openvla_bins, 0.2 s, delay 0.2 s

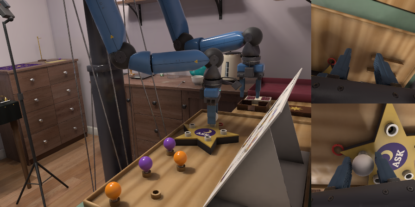R 215 55 978, 6 96 29, -34 29 -90, 49. L 378 -37 1041, 7 96 28, 88 8 -46, 48. Base. Camera 417, -7 -96 -29

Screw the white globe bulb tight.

128 128 128 129 127 126 111 128 128 128 128 128 128 130 128 128 128
